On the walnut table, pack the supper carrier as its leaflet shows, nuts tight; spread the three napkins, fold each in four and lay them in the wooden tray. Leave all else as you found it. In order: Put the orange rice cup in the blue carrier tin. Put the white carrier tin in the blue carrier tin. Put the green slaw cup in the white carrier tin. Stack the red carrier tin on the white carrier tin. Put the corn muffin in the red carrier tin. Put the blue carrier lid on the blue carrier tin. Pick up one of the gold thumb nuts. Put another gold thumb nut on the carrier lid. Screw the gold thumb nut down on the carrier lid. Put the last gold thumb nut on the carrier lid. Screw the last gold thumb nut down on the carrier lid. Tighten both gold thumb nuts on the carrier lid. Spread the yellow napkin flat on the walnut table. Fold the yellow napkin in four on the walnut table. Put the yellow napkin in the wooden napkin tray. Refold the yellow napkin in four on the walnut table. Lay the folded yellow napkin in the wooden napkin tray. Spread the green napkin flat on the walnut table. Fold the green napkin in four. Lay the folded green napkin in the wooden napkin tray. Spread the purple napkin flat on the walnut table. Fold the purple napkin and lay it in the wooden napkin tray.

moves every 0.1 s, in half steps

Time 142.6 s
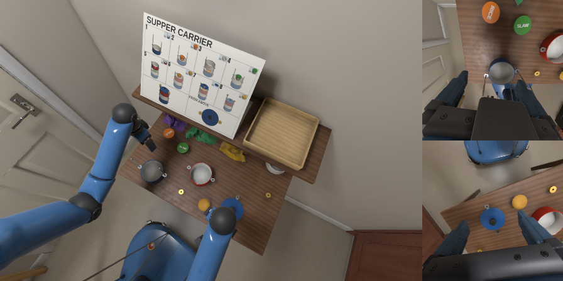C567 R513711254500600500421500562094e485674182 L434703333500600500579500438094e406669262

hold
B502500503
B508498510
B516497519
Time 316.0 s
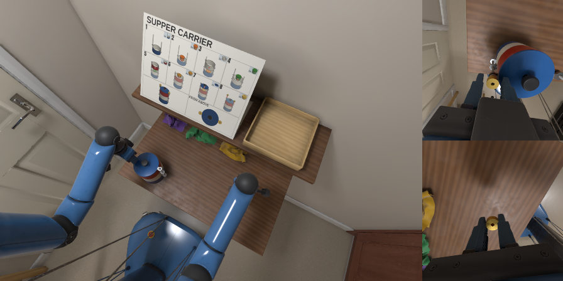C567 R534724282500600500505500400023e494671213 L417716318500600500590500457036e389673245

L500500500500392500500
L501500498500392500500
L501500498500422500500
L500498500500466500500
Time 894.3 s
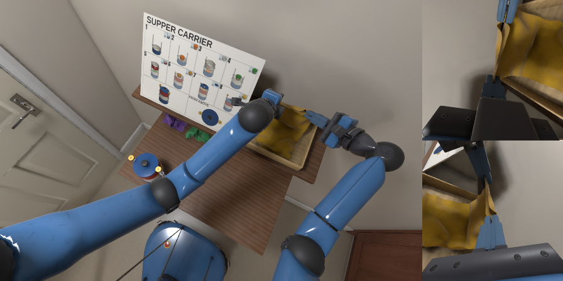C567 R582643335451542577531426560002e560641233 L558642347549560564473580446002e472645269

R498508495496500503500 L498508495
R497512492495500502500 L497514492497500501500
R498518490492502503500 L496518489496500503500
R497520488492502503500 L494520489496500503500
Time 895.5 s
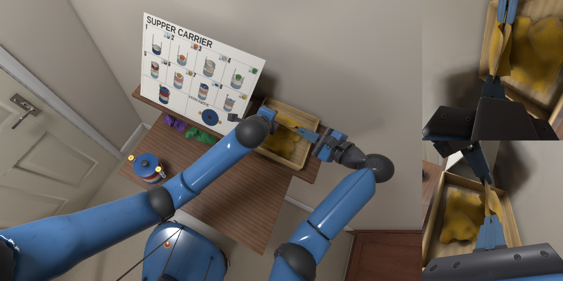C567 R579654326449550570537439570002e557647228 L555654339545566560470575441002e469650264

R491518476490500502500 L490518478498498504500
R490520473490502502500 L490518478496498503500
R491518476492502503500 L490518478496500503500
R491516476492500503500 L492516479498500504500
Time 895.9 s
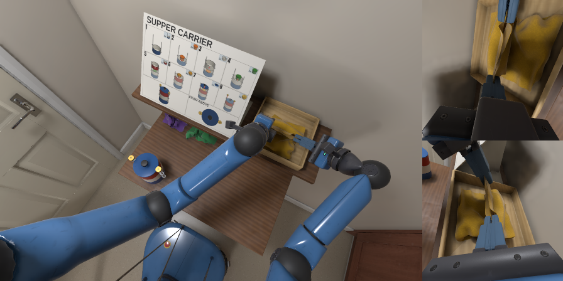C567 R577659320448553567539445574002e555650225 L553659333544568559468573439002e467653261

R492514479492500503500 L493516481498498504500
R493514481492502503500 L492514483496498503500
R492514483492502503500 L492512483496498503500
R492512483493500501500 L493512486
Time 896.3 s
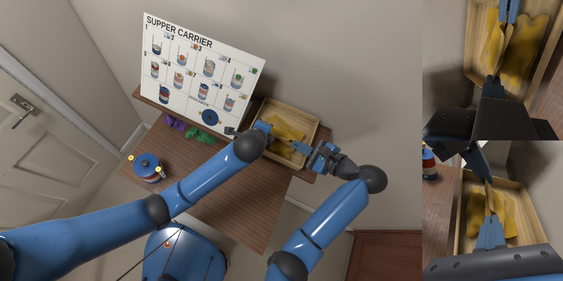C567 R575662317448556564540449576002e554653223 L552662330542570558468571437002e465655259

R494510484493500501500 L493514486498498504500
R493510486493502501500 L493514486
R493512486493502501500 L493512486498498504500
R493512486493500501500 L493510488
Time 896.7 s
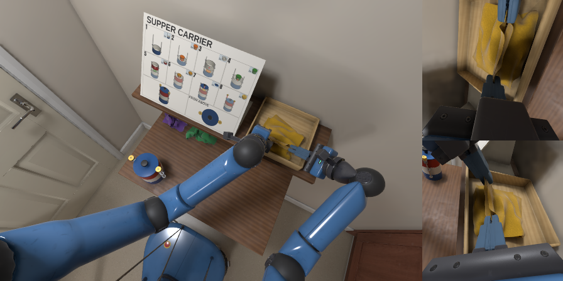C567 R574665313448559562541454579002e552654222 L550665326539572558467569436002e464656257

R495508487493500501500 L494508489499500502500
R497506488495500502500 L496508489497500501500
R497506492496500500500 L497506492497498501500
R498504495 L497504496499498502500
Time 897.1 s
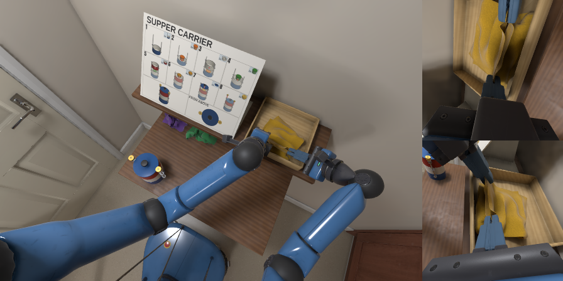C567 R573666311447561560542457580002e552655221 L550666325538573557467568435002e464657256

hold
hold
L498500499
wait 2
R501496503 L501496503
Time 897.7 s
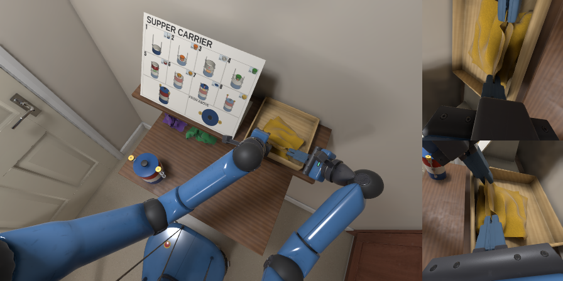C567 R573666311447561559542458580002e552655221 L550667324538573557467568435002e464657256

R504492506503500499500 L502490505503500499500
R506484511508500497500 L504484511
R507478514511500496500 L505478513505500498500
R509472519513498495500 L507472519506500496500
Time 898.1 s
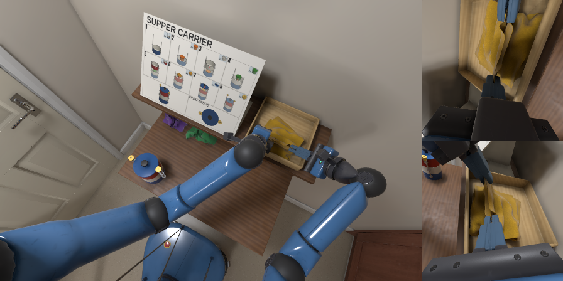C567 R574663314448558563540452578002e552654222 L551663327539571559467571437002e465656257

R510470522515498496500 L508468521506500496500
R511468523516498494500 L508466521508500497500
R511468523516498494500 L508466521508500497500
R510466525518498495500 L508466521506500496500
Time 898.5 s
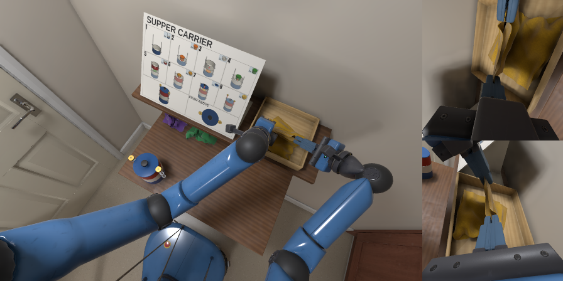C567 R577656319449552568537441572002e554652224 L553656332541566563469575441002e467654259

R510466525518498495500 L508466521506500496500
R511468523516498494500 L508468521508500497500
R511470523516500494500 L510470522508498497500
R511476523513500495500 L510474522506498496500
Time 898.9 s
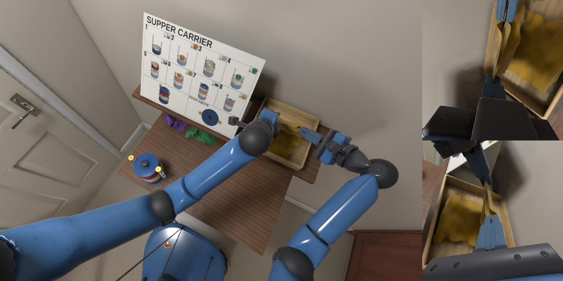C567 R579649325450545574534432565002e556649226 L555649337542562566472578445002e470651261

R511478523511498496500 L510476522505498498500
R512480526511498496500 L510480525504498500500
R512482526511500496500 L512482526504498500500
R512484526511500496500 L512482526
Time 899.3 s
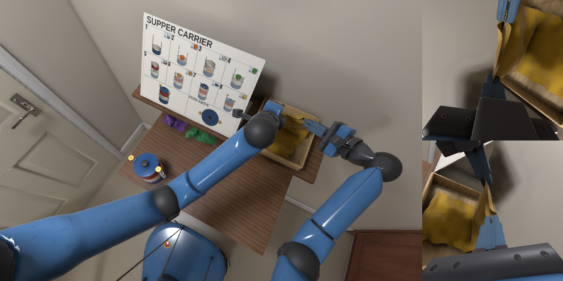C567 R581645330450541576531426560002e559646229 L557645342541560568473580447002e473647264

R512484526511498496500 L510484525503498499500
R513482524511498496500 L510482525504496500500
R513484524511500496500 L510484525
R513484524509500495500 L513482524504498500500
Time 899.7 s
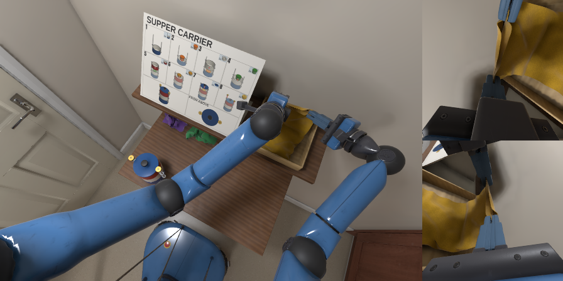C567 R584642335450536579528421554002e561641232 L560642347540558571474581448002e476643267

R513484524509498495500 L511484523504498500500
R511484523511498496500 L510484522
R510486520508500497500 L510486522502498501500
R509490518506500496500 L507492519504496502500
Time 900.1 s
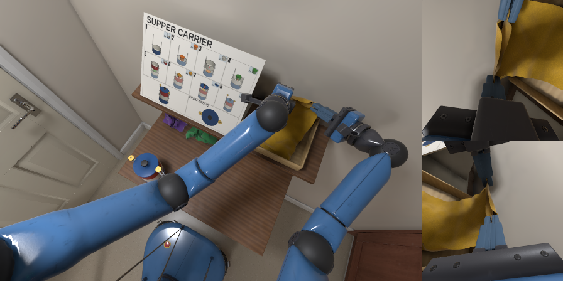C567 R587639341450532580525417549002e563636235 L563639353539557573474582449002e478638270

R506496511505500498500 L505496513
R504502506 L502502505
R502508501 L500506500502498501500
R499512497 L499512497
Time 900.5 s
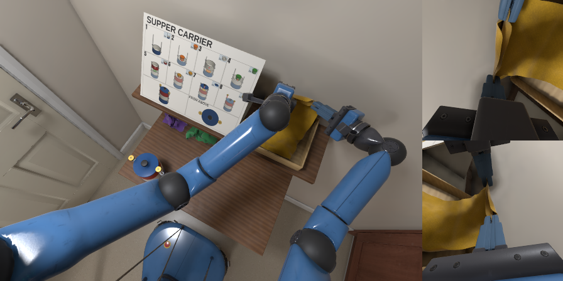C567 R588640342450531581525415547002e564635236 L563639354537556574474583450002e479637271

R498514495 L499516497502498501500
R498518495 L498520495
R498520495 L496520494503498499500
R499522493 L496520494
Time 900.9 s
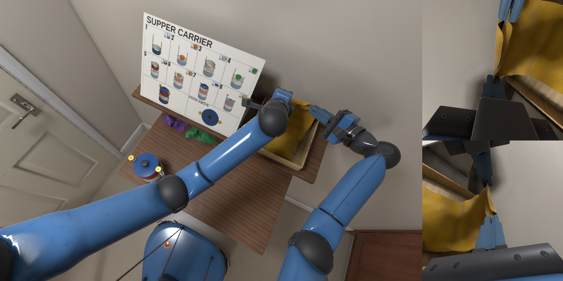C567 R587644341450531581525415547002e563637235 L563644353536555575475584451002e478639269

R499522493 L498522495503500499500
R499522493 L499522493
R498522495 L497522492503498499500
R498520495 L496518494
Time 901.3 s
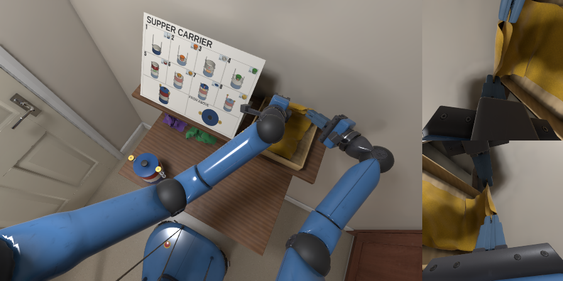C567 R587649340450531581525415547002e562639234 L563649352536554576476584452002e477642267

R498516495 L497516496
R500510496 L499510497
R499506497 L498508499
R501504498
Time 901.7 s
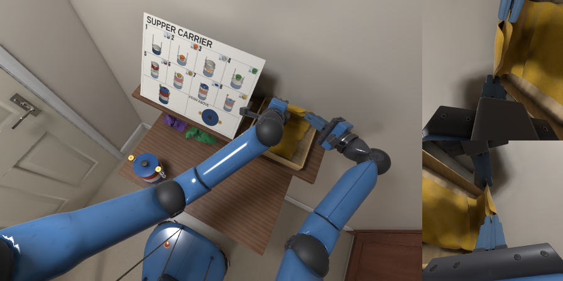C567 R587651340450531581525416547002e562640233 L562651352536553576476585452002e476643266

L498500499
R500498500
L498498499502500501500
hold
L500500500
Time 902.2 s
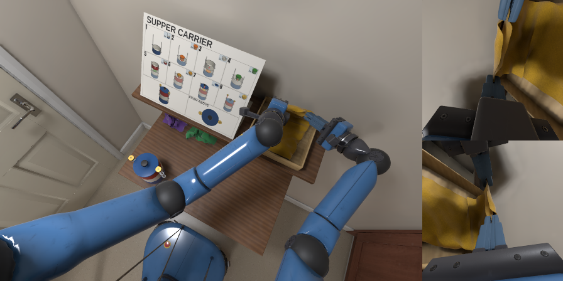C567 R587651340450531581525416547002e562640233 L562651352536553577476585453002e476643266

hold
R499500497 L499500497
R498502495 L497500496
R497504492497500501500 L494502493
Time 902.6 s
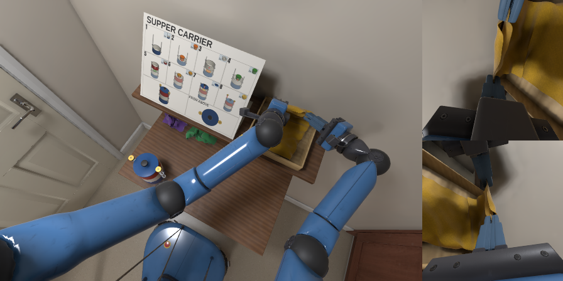C567 R587652339450531581525416547002e562640233 L562652351536553577476585453002e476643266

R496504489495500502500 L494504489
R495504487495500502500 L495506487
R494506484494500504500 L493508486499502497500
R492508483494500504500 L492508483
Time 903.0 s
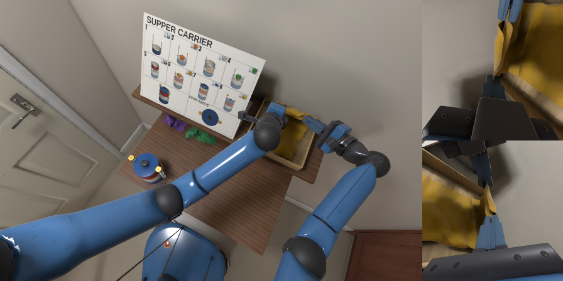C567 R586653337449533580527418551002e561642232 L561653349537553576476585453002e474646264

R492508483495500502500 L492506483
R492506483495500502500 L492504483500502500500
R493504481495500502500 L491504482
R491504481496500503500 L491506481498502499500
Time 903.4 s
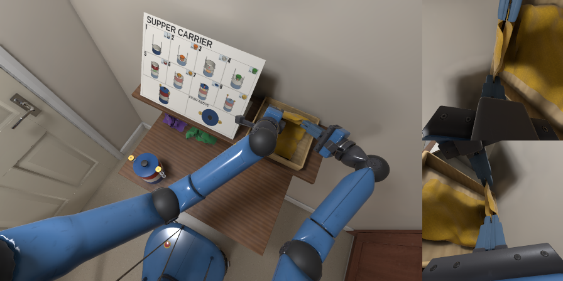C567 R584655333449536578528421554002e560645229 L559655345538553576476585453002e472649262

R491502481496500503500 L491502481
R490502480 L490502480497502501500
R490502480497500501500 L490502480497502501500
R490502480496500503500 L490502480498502499500
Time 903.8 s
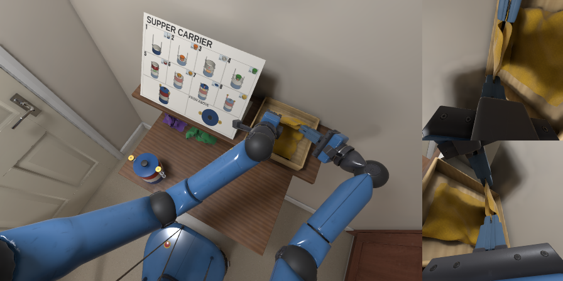C567 R582655328448537577529423556002e558648226 L558655340540554574475584452002e469651260

R490502478496498503500 L490504480
R492502479496500503500 L491502481498502499500
R491504481495500502500 L491502481
R491504481495500502500 L491504481497502501500
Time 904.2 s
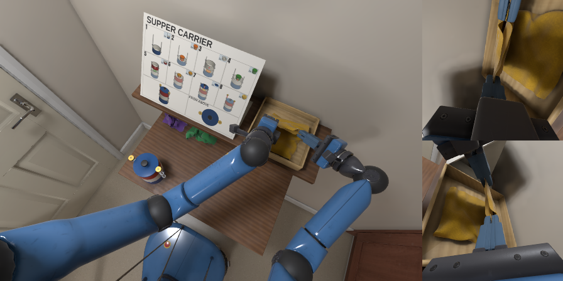C567 R580656324447538576531425559002e556651224 L556656336541555573475583451002e467654258

R491502481495500502500 L491504482496502500500
R491504481495500502500 L491504482496500500500
R491504482493500501500 L491508482495500502500
R491506482492502503500 L492508483495502502500
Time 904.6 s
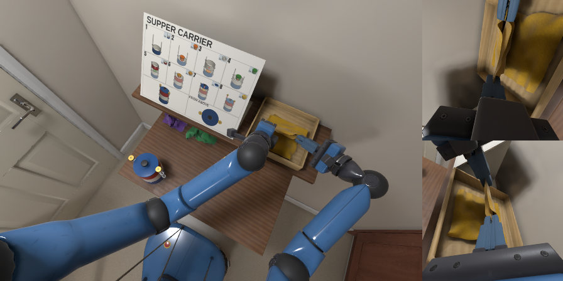C567 R578657320447540575532428561002e554653221 L554657332541557571474582449002e465656256

R492506483492502503500 L492506485
R493506481492500503500 L492506485495502502500
R491506481492500503500 L492508483
R491506482492502503500 L492508483495500502500
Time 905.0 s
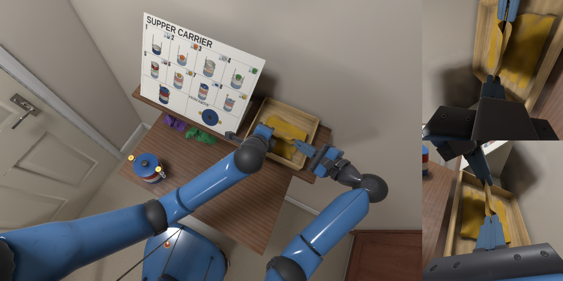C567 R576659316447544572534433566002e553655219 L552659329542561568472579446002e464657255

R491506482492502503500 L492508485495500502500
R492504483492500503500 L493504486495502502500
R495504487492500503500 L494504489
R495502491 L495504491497500501500
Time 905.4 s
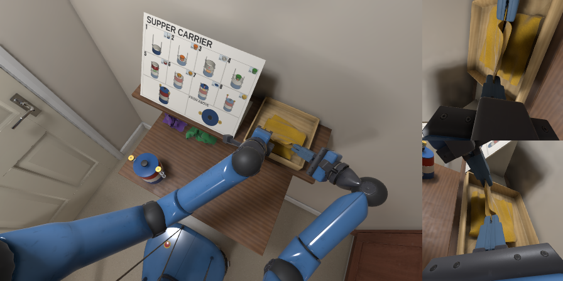C567 R575660312446547570536438569002e552656218 L551660325542563565471577444002e463658254

R496502494497500501500
L499500497
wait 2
L498500499
R498500499498500499500
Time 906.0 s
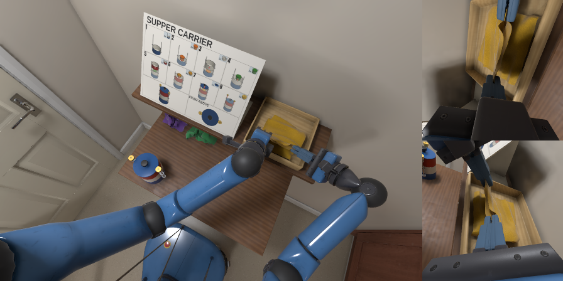C567 R574660312446548570536439570002e551657218 L550661325541564565471577443002e462658254

R497500496497502501500 L497502496497500501500
R497502496495502502500 L495502496
R496504494495500502500 L494502495497500501500
R496502494495500502500 L494502493497500501500
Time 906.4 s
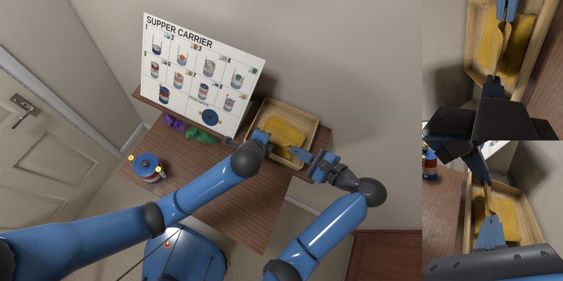C567 R574661311446549568537441572002e551657218 L550661324541565564470576442002e462659254

R496502494495500502500 L494502493496500503500
R495504496495500502500 L494502493496500503500
R495504496495502502500 L496502494
R496502494496502500500 L495502496497500501500
